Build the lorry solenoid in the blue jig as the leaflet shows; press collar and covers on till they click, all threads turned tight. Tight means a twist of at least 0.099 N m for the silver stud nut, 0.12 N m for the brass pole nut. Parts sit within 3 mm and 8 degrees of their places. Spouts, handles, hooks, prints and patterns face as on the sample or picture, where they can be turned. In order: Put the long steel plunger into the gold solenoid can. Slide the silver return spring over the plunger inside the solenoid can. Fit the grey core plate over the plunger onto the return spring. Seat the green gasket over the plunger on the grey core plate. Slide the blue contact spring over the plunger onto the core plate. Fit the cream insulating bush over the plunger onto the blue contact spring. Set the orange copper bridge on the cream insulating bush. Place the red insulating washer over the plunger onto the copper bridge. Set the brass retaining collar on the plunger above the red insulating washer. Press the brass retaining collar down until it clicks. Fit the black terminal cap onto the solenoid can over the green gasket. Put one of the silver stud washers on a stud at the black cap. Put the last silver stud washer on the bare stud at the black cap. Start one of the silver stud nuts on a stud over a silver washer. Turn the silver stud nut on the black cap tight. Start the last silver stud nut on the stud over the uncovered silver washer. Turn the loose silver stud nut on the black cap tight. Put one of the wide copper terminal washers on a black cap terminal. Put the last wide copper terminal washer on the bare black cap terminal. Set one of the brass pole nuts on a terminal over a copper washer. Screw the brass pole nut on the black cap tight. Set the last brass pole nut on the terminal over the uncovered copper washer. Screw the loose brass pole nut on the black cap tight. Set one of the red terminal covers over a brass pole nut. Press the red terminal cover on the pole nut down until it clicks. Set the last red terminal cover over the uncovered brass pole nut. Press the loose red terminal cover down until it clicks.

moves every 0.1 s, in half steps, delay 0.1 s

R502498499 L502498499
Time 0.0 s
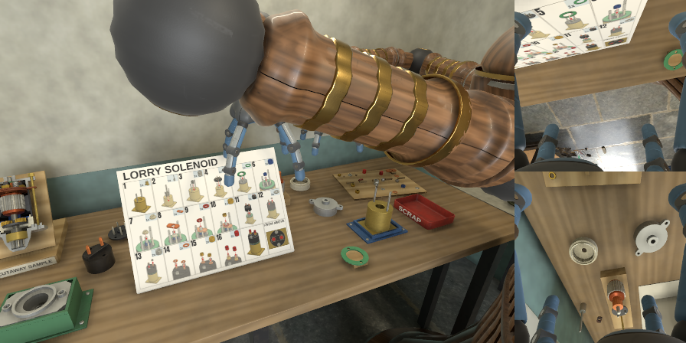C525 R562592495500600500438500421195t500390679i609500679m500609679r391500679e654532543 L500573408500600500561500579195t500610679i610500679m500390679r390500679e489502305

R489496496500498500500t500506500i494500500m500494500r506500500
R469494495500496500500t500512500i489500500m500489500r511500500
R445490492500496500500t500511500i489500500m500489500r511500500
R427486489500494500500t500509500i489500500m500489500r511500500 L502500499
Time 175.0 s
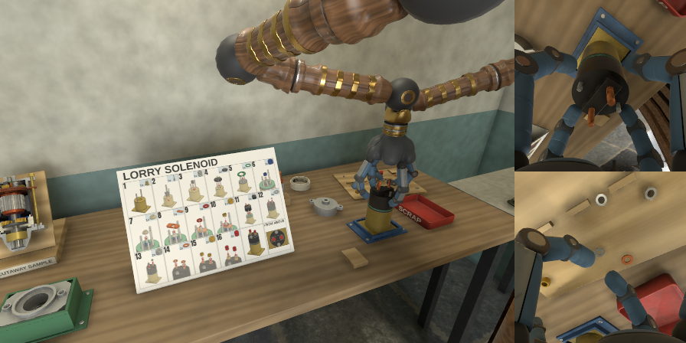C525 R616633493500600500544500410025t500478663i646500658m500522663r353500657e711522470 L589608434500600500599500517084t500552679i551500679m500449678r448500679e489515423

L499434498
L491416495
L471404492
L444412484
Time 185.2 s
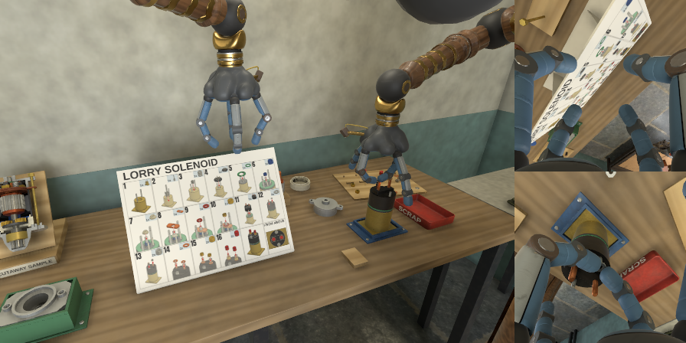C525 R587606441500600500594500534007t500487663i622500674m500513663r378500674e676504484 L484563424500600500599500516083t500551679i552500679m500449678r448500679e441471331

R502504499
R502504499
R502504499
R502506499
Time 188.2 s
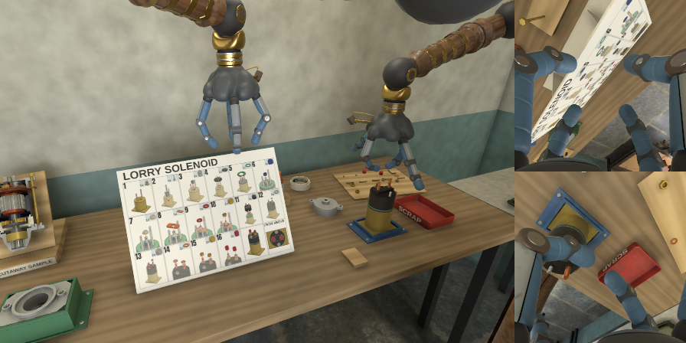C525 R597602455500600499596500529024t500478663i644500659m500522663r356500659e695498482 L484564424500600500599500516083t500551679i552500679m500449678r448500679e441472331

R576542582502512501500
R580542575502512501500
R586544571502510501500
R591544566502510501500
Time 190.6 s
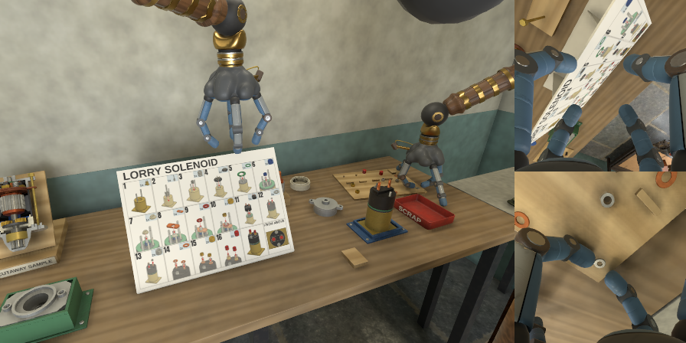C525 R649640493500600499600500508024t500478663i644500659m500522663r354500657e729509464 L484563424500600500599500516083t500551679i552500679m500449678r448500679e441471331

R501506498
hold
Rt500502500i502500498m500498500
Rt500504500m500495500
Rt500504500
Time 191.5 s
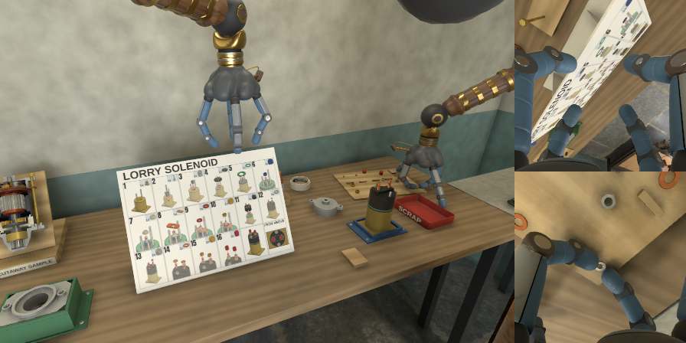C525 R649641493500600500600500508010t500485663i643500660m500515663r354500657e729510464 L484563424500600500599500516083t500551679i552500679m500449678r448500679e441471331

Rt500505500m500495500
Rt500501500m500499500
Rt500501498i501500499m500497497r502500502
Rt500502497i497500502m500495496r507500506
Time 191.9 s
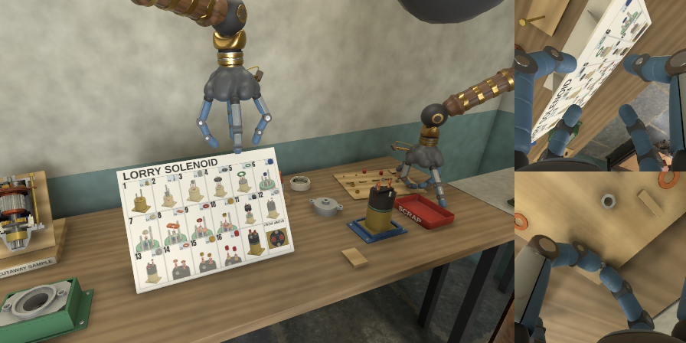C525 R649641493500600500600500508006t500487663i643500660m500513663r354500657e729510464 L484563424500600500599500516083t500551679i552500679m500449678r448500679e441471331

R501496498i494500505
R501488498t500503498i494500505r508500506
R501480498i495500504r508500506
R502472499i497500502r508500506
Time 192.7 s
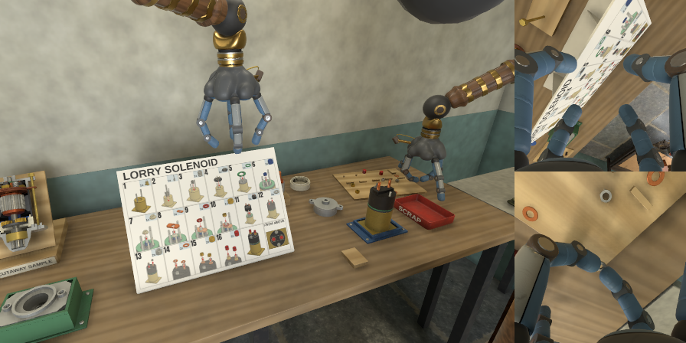C525 R649633493500600500600500508006t500487663i632500669m500513663r373500671e731504464 L484563424500600500599500516083t500551679i552500679m500449678r448500679e441471331

hold
hold
R495484490
R485470479500498500500i498500501
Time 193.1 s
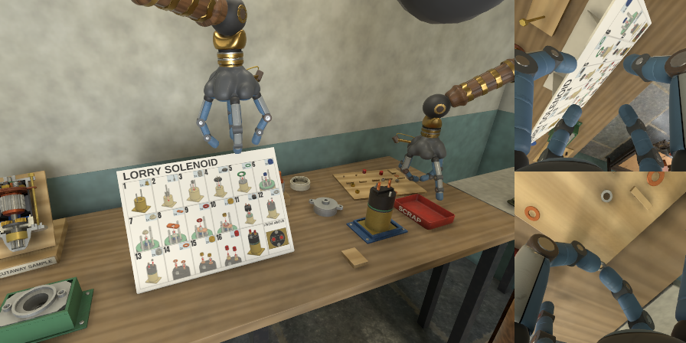C525 R649632493500600500600500508006t500487663i630500670m500513663r378500674e731503464 L484563424500600500599500516083t500551679i552500679m500449678r448500679e441471331

R471460464500496500500
R456454450500494500500
R444450434500492500500i498500501e481490515
R436448425500490500500
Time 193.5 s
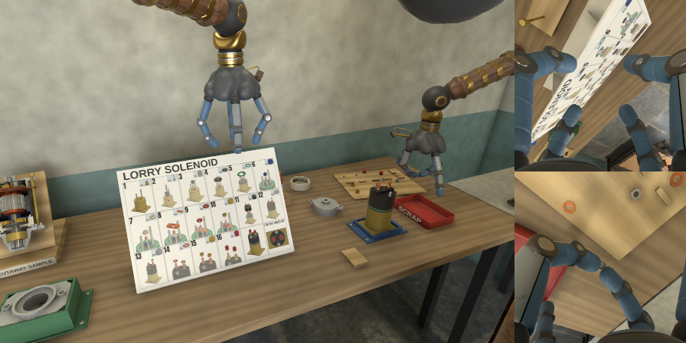C525 R640622482500600500599500512006t500487663i627500672m500513663r378500675e729500466 L484563424500600500599500516083t500551679i552500679m500449678r448500679e441471331

R432446420500490500500i497500501
R432446418500492500500
R432448418498490499500i497500502
R432448420498490499500i496500502
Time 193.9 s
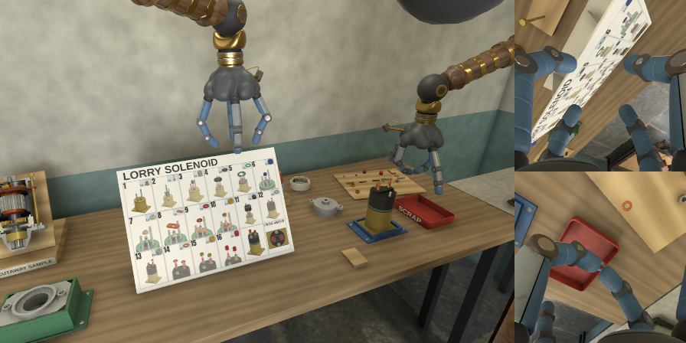C525 R624611465500600500598500520006t500487663i624500673m500513663r378500675e719497472 L484563424500600500599500516083t500551679i552500679m500449678r448500679e441471331

R432448420498490499500
R432448418498490499500
R432448418500490500500
R430450417499490502500
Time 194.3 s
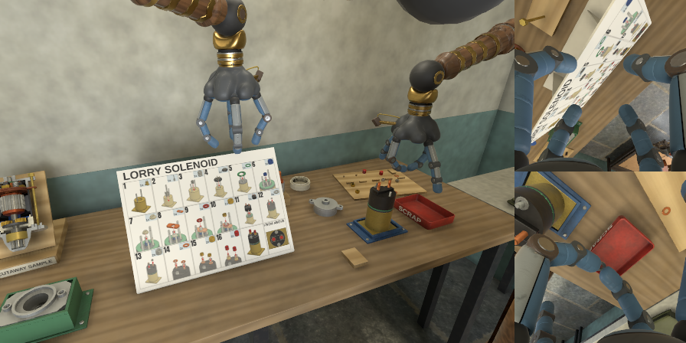C525 R609599448500600501596499527006t500487663i620500675m500513663r378500675e702497480 L484563424500600500599500516083t500551679i552500679m500449678r448500679e441471331

R430458417498490501500
R434470420498492499500e398522521
R446494434500494500500e409532511
R460516451e432532505
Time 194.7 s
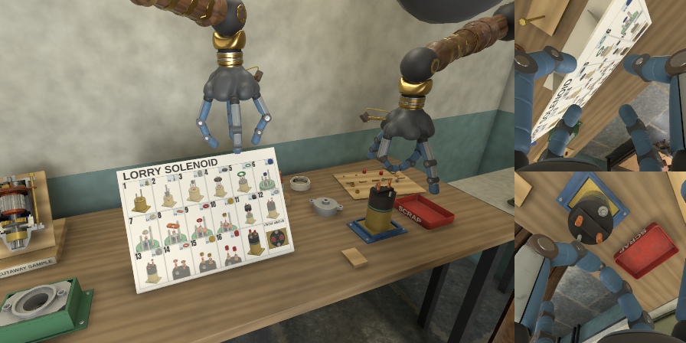C525 R594593431500600500595499533006t500487663i620500675m500513663r378500675e681500484 L484564424500600500599500516083t500551679i552500679m500449678r448500679e441471331

R481528472499498502500
R496530491
R502520499
hold
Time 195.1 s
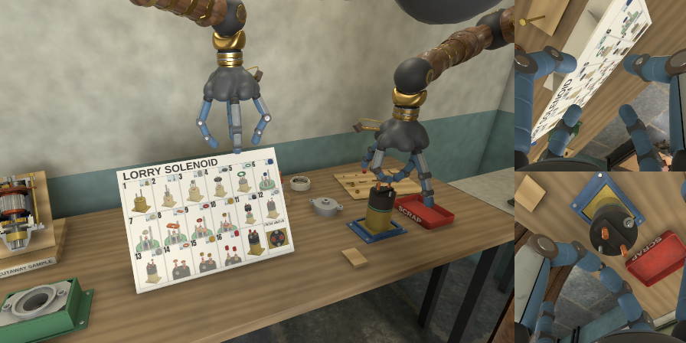C525 R592599428500600500594500533006t500487663i620500675m500513663r378500675e676505484 L484563424500600500599500516083t500551679i552500679m500449678r448500679e441471331

hold
R502498499500500500500
hold
hold
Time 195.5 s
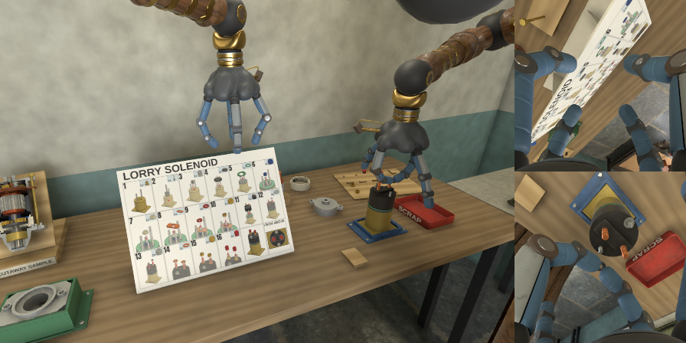C525 R592599428500600500594500533006t500487663i620500675m500513663r378500675e676505484 L484564424500600500599500516083t500551679i552500679m500449678r448500679e441471331

hold
hold
R502512499
R502524499
R502528499
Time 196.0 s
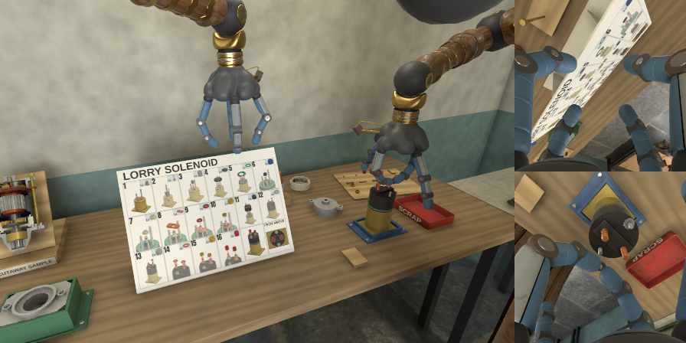C525 R592601428500600500594500533006t500487663i620500675m500513663r378500675e676507484 L484563424500600500599500516083t500551679i552500679m500449678r448500679e441471331

R502524499
R502518499
R502512501
R504506499
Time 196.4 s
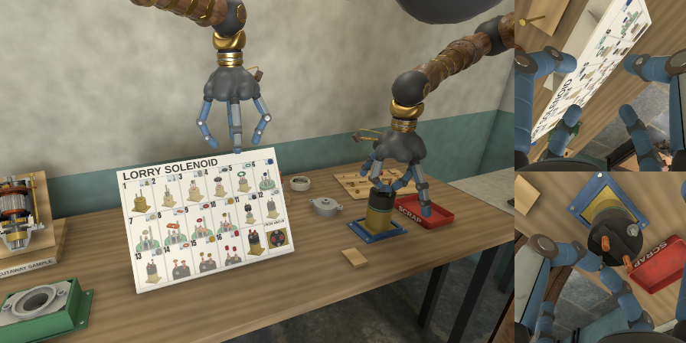C525 R592606428500600500594500533006t500487663i620500675m500513663r378500675e675509483 L484563424500600500599500516083t500551679i552500679m500449678r448500679e441471331

R504504499
R502504499
R501504498
R502504499
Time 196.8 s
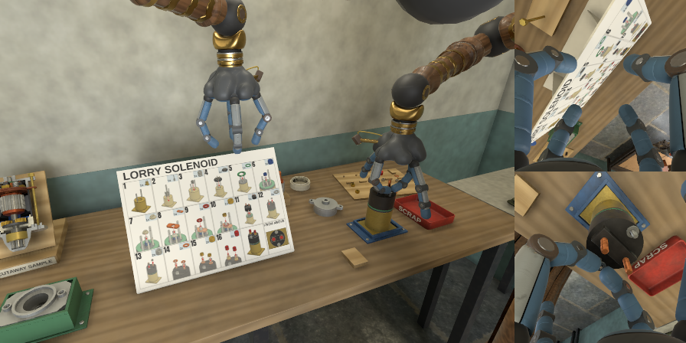C525 R592607428500600500594500533006t500487663i620500675m500513663r378500675e675510483 L484563424500600500599500516083t500551679i552500679m500449678r448500679e441471331

R502506499
R502510499
R502512499
R502508499
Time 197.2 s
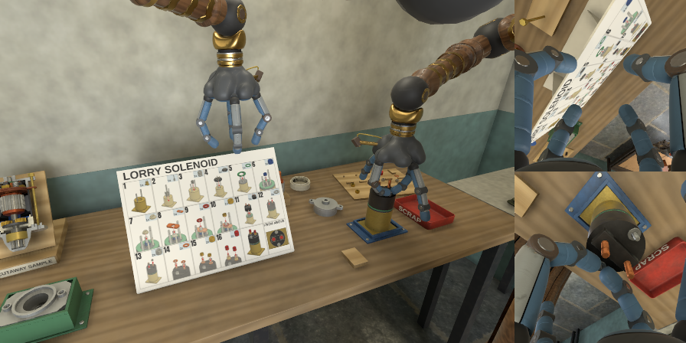C525 R592609428500600500594500533006t500487663i620500675m500513663r378500675e675511483 L484563424500600500599500516083t500551679i552500679m500449678r448500679e441471331

R502506499
hold
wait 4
Rt500502499m500497498
Rt500501500m500499500
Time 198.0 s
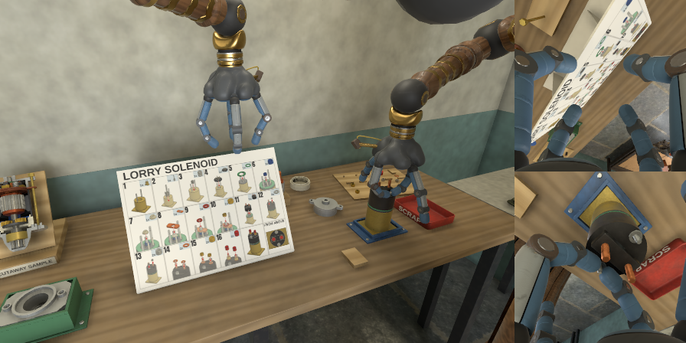C525 R592610428500600500594500533006t500487663i620500675m500513663r378500675e675511483 L484564424500600500599500516083t500551679i552500679m500449678r448500679e441471331

Rt500499500m500501500
Rt500498500m500502500
Rt500497500m500503500
Rt500496500m500504500
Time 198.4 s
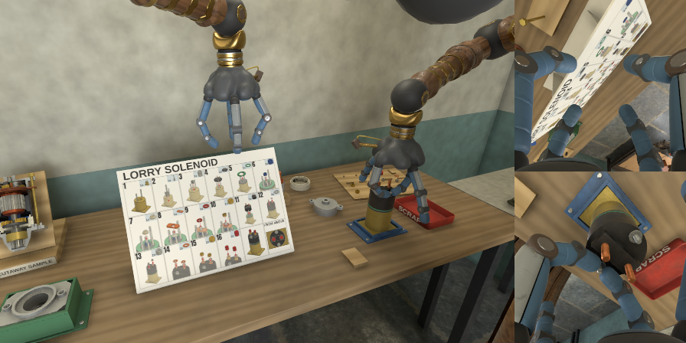C525 R592610428500600500594500533008t500486663i620500675m500514662r378500675e675511483 L484564424500600500599500516083t500551679i552500679m500449678r448500679e441471331

Rt500493500i511500494m500506500r490500494
Rt500493500i516500490r484500490
Rt500496500i518500488r484500489
Rt500499501i515500489r486500489
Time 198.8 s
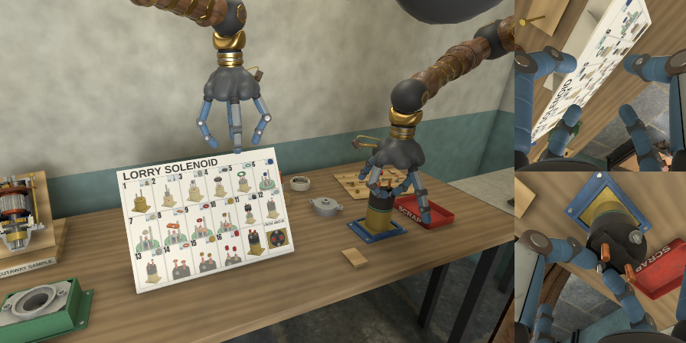C525 R592610428500600500594500533020t500479662i632500668m500519662r367500668e675511483 L484563424500600500599500516083t500551679i552500679m500449678r448500679e441471331

R502490499i511500492r490500492
R502476499t500501500i507500495
R502454499t500501500r496500497
R502434499i501500499
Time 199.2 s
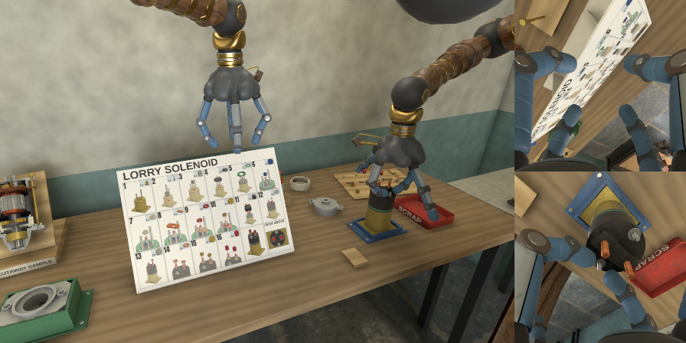C525 R592606428500600500594500533021t500479663i645500658m500520662r355500658e676508484 L484564424500600500599500516083t500551679i552500679m500449678r448500679e441471331

R515432519t500498500m500502500
R534450554t500498500i502500498
R548478585
R557506598e599476483
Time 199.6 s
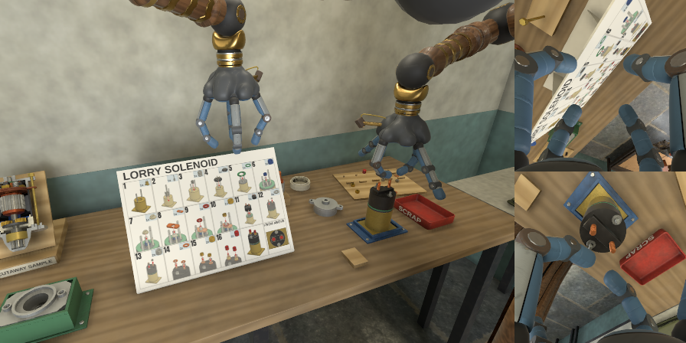C525 R596594436500600500594500534024t500478663i644500659m500521662r354500658e688497484 L484564423500600500599500516083t500551679i552500679m500449678r448500679e441471331

R560526601e592486479
R558536600i503500497e581490478
R557538600
R557536598
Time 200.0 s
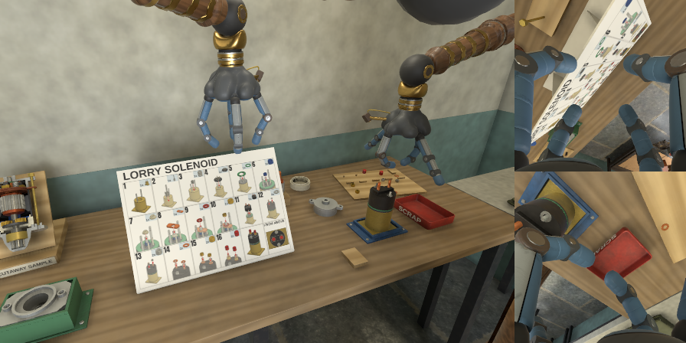C525 R608600458500600499594500533024t500478663i644500660m500522662r354500658e706495479 L484563424500600500599500516083t500551679i552500679m500449678r448500679e441472331

R557538598
R557538598
R557538598
R557540598
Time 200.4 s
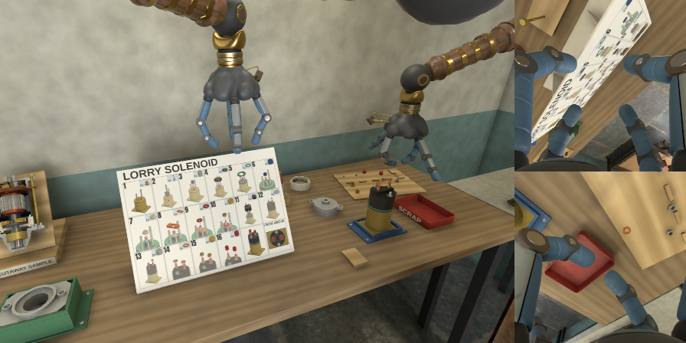C525 R620609480500600499594500534024t500478663i644500660m500522662r354500658e716494475 L484563424500600500599500516083t500551679i552500679m500449678r448500679e441472331

R556544593
R554550588
R544554577
R533558558
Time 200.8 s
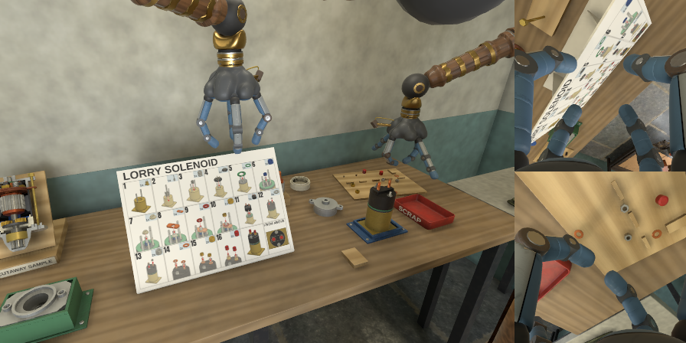C525 R632619500500600499594500533024t500478663i644500660m500522662r354500658e719499473 L484563424500600500599500516083t500551679i552500679m500449678r448500679e441472331

R522552533
R511542513
R501526502
R501510498
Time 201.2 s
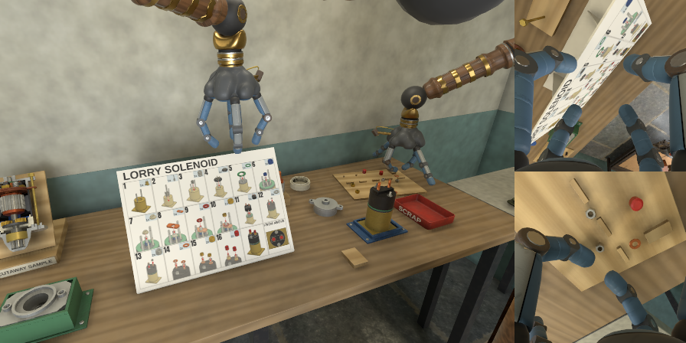C525 R636630507500600499594500533024t500478663i644500660m500522662r354500658e717504472 L484563424500600500599500516083t500551679i552500679m500449678r448500679e441472331

hold
hold
hold
R501512498
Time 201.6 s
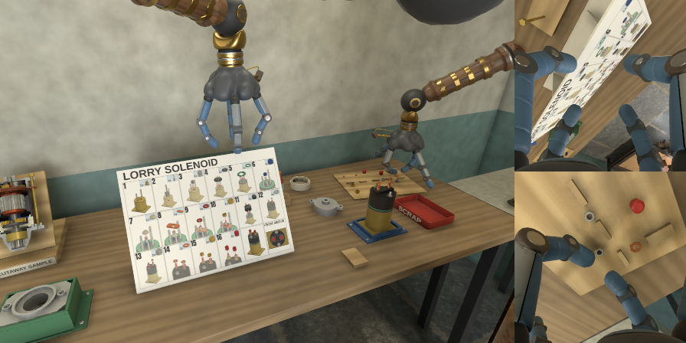C525 R636631507500600500594500533024t500478663i644500660m500522662r354500658e717505472 L484563424500600500599500516083t500551679i552500679m500449678r448500679e441472331

R501526496e492526498
R501534496e490532497
R501532498
R501526498
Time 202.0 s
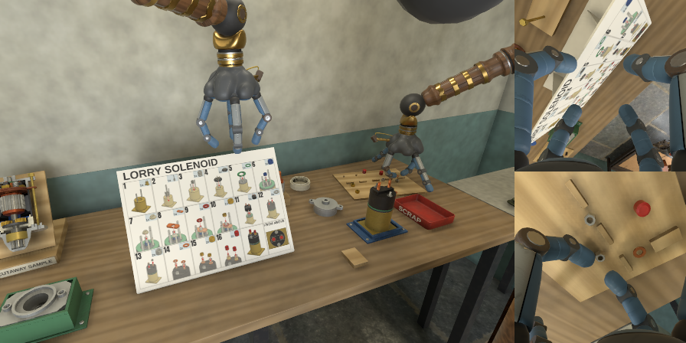C525 R636637507500600500594500533024t500478663i644500660m500522662r354500658e716510472 L484563424500600500599500516083t500551679i552500679m500449678r448500679e441471331

R501518498
R502510499
R501506498
hold
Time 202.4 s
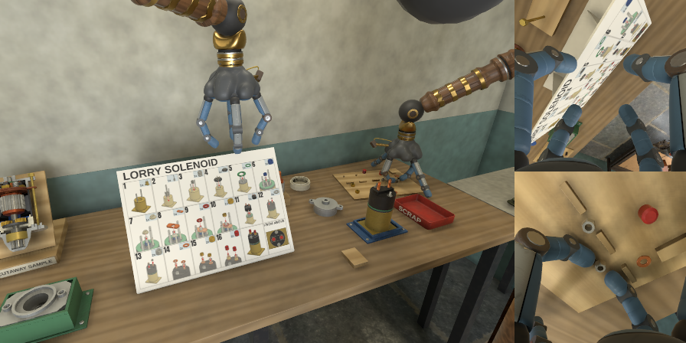C525 R636640507500600500594500533024t500478663i644500660m500522662r354500658e715512472 L484563424500600500599500516083t500551679i552500679m500449678r448500679e441471331

hold
R502498499t500503500i502500498m500498500
Rt500505500m500495500
Rt500505500
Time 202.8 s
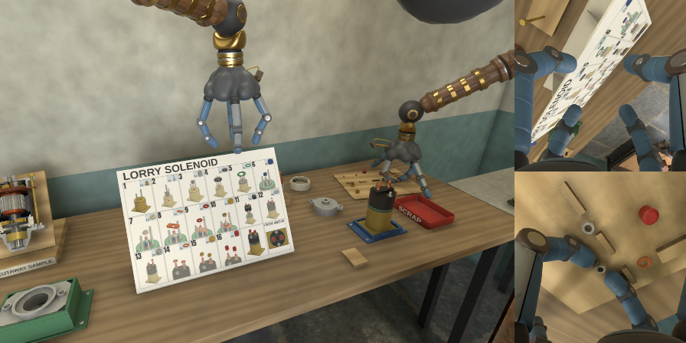C525 R636641507500600500594500533020t500480663i643500660m500520663r354500658e715512472 L484563424500600500599500516083t500551679i552500679m500449678r448500679e441471331

Rt500505500m500495500
Rt500505500m500495500
Rt500505500m500495500
Rt500501500m500499500
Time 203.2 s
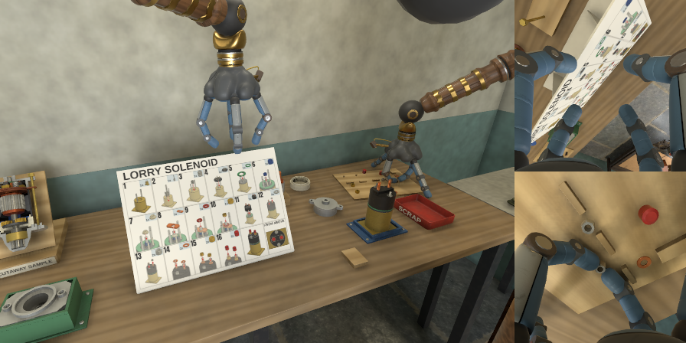C525 R636641507500600500594500533010t500486664i643500661m500515663r354500658e715512472 L484563424500600500599500516083t500551679i552500679m500449678r448500679e441471331

Rt500502498i502500498m500497497r501500501
Rt500502496i498500502m500495495r506500505
R502494499t500503497i495500504r509500507
R501486498t500504498i493500505m501495497r509500507
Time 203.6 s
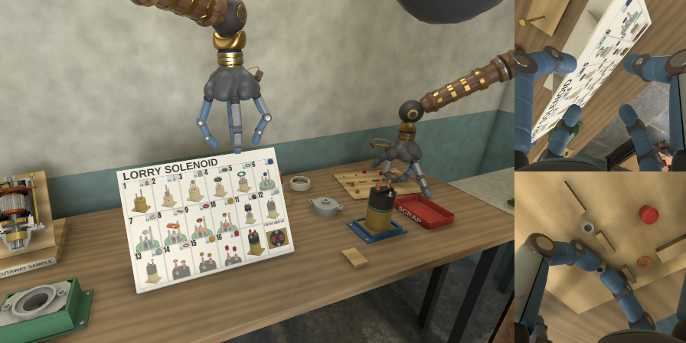C525 R636640507500600500594500533009t500486662i640500663m499514662r359500662e715511472 L484563424500600500599500516083t500551679i552500679m500449678r448500679e441471331

R501478498i494500505r508500506
R502474499i493500505r508500506
R502468499i493500505r508500505
R501466498i496500503r507500504
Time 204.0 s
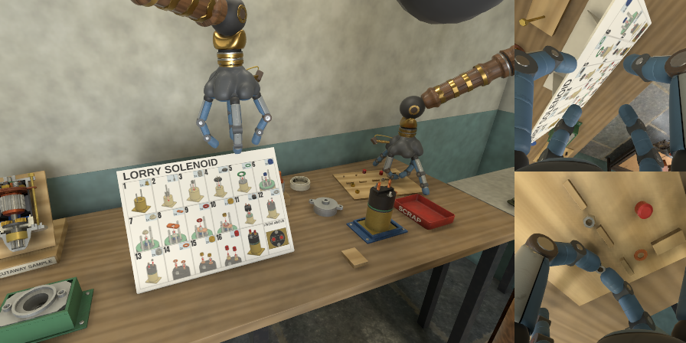C525 R636635507500600500594500533009t500486663i632500669m500515662r369500669e717508472 L484563424500600500599500516083t500551679i552500679m500449678r448500679e441471331

R500478500i497500502r505500503
Rr506500503
R501498498i501500499r506500503
Ri500500499
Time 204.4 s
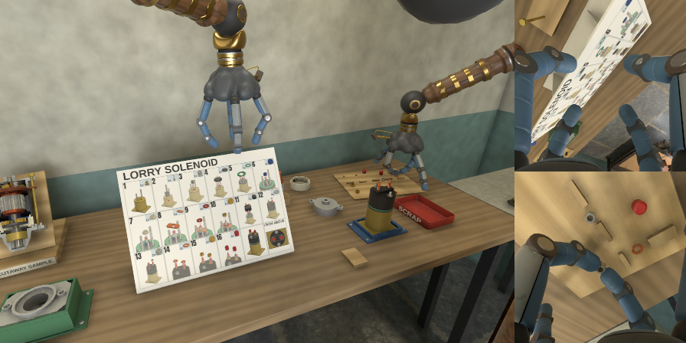C525 R636632507500600500594500533009t500486663i629500671m500515662r377500673e717506472 L484563424500600500599500516083t500551679i552500679m500449678r448500679e441471331

R501496498i499500500
R499480496i496500502
R495460488i494500503
R482448470500496500500
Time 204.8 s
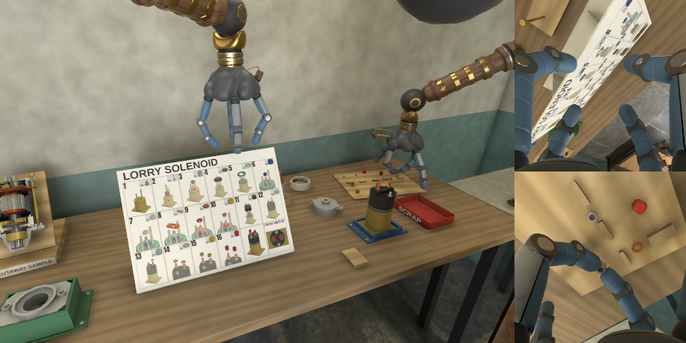C525 R635628506500600500594500533009t500486663i626500672m500515662r378500674e718503472 L484563424500600500599500516083t500551679i552500679m500449678r448500679e441471331

R465442448500490500500i495500503
R450440429500488500500
R439444416498486499500e475480516
R433450408498486499500
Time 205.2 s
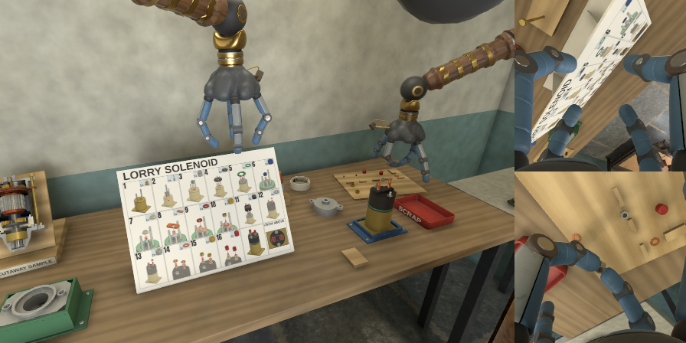C525 R625615492500600500591500541009t500486663i622500675m500515662r378500674e716496474 L484563424500600500599500516083t500551679i552500679m500449678r448500679e441471331

R432454405498486499500
R432456405498484499500
R434458406500484500500
R434458406500486500500
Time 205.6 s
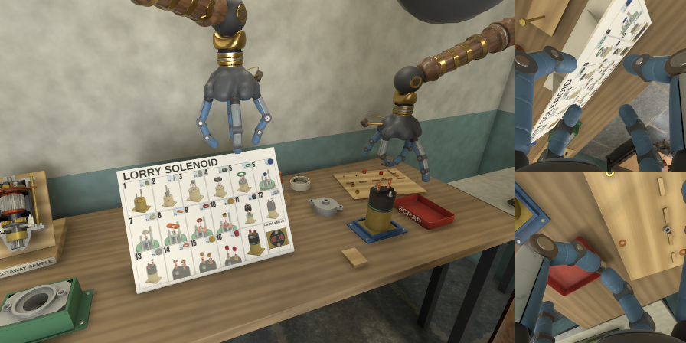C525 R609606471500600501586499552009t500486663i621500675m500515662r378500674e704493480 L484564424500600500599500516083t500551679i552500679m500449678r448500679e441471331

R432458403498486499500
R432460403498486501500
R435464408498486501500
R444474419498486499500e421510515
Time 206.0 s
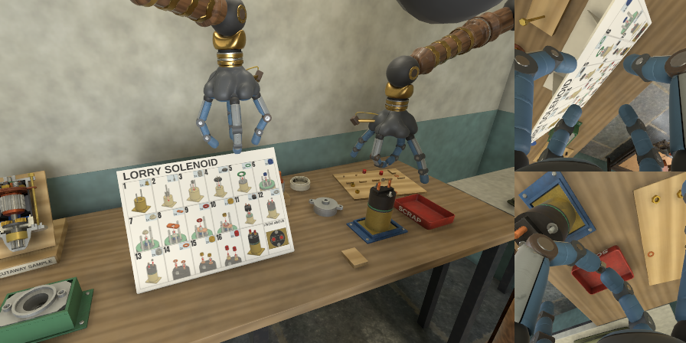C525 R594597451500600500580500560009t500486663i621500675m500515662r378500674e687492484 L484564424500600500599500516083t500551679i552500679m500449678r448500679e441471331

R453484432500490500500e431518509
R473504457500494500500e455522504
R489518480e477516502
R500516494498500501500
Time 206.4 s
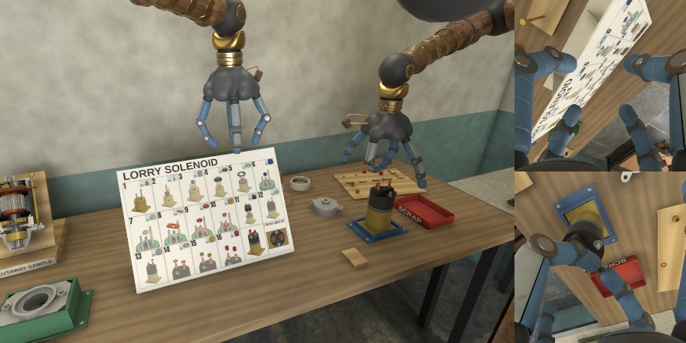C525 R587597441501600500576499564009t500486663i621500675m500515662r378500674e675496486 L484564424500600500599500516083t500551679i552500679m500449678r448500679e441471331

hold
R502500499
hold
hold
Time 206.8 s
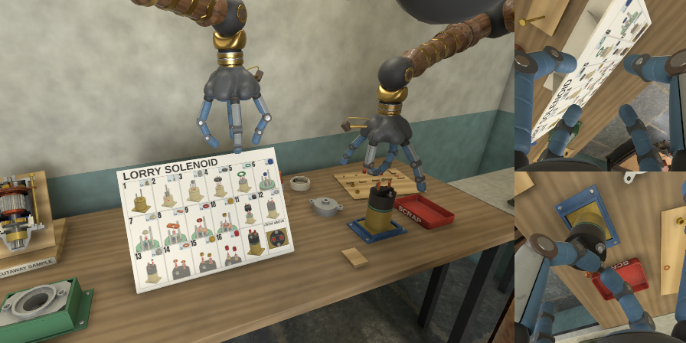C525 R587598441500600500577500564009t500486663i621500675m500515662r378500674e675497486 L484563424500600500599500516083t500551679i552500679m500449678r448500679e441471331

hold
hold
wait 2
R502512499
R502524499
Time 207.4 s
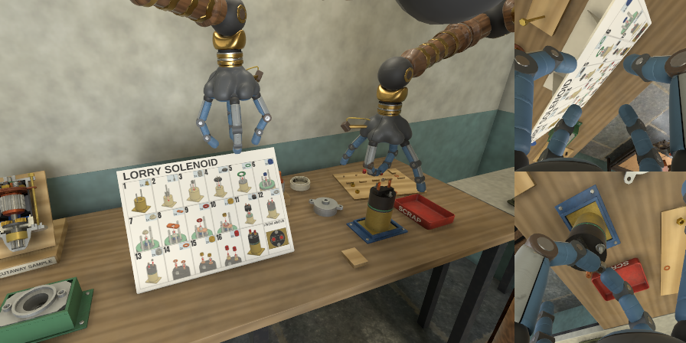C525 R587598441500600500577500564009t500486663i621500675m500515662r378500674e675497485 L484563424500600500599500516083t500551679i552500679m500449678r448500679e441471331

R502528499
R502524499
R504518499
R504512499502500501500
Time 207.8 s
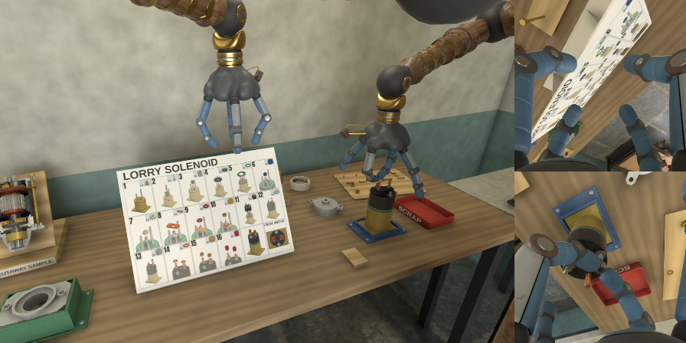C525 R587604441500600499577500564009t500486663i621500675m500515662r378500674e675501485 L484564424500600500599500516083t500551679i552500679m500449678r448500679e441471331

R502506499
R502504499
R502504499
R502504499
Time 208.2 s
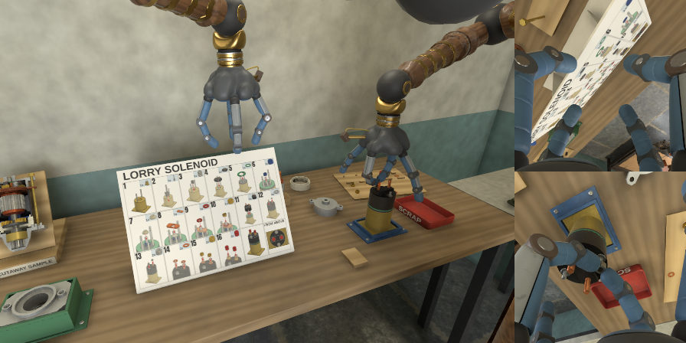C525 R587606441500600500577500564009t500486663i621500675m500515662r378500674e674501485 L484563424500600500599500516083t500551679i552500679m500449678r448500679e441471331

R502504499
R502506499
R502506499
R502506499
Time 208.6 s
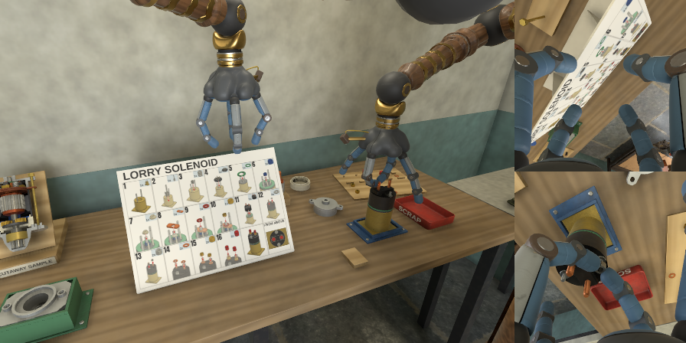C525 R587608441500600500577500564009t500486663i621500675m500515662r378500674e674502485 L484563424500600500599500516083t500551679i552500679m500449678r448500679e441471331

hold
hold
hold
R502500499496506505500t500504497i500500499m501494497
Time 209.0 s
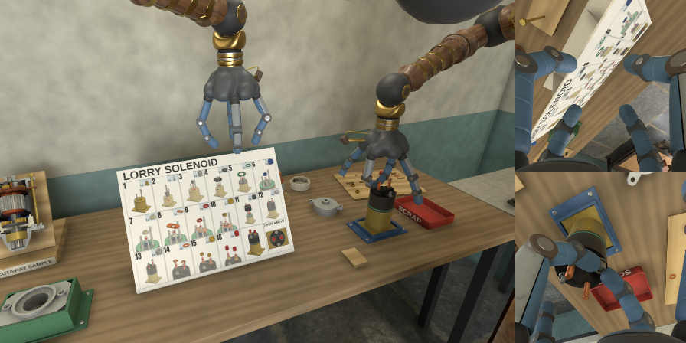C525 R587608441500600500577500564009t500487663i621500675m500515662r378500674e674503485 L484563424500600500599500516083t500551679i552500679m500449678r448500679e441471331

R502500499493512508500t500506495m501490494
R502500499496522505500t500507494i498500501m501488492r502500501
R502500499500532500500i497500502m500488492r504500502
R501500498504550493500i496500502r505500502
